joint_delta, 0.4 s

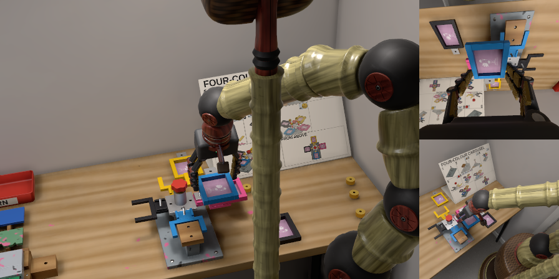R joints -42 -26 33 115 -21 42 50, 394 239 179, 38 3 -92, -10 99 -1, 84. Torso joints 121. Camera -799 341 1059, 84 -7 -54, -11 -99 -5

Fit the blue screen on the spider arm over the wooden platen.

R391536524472463502630491
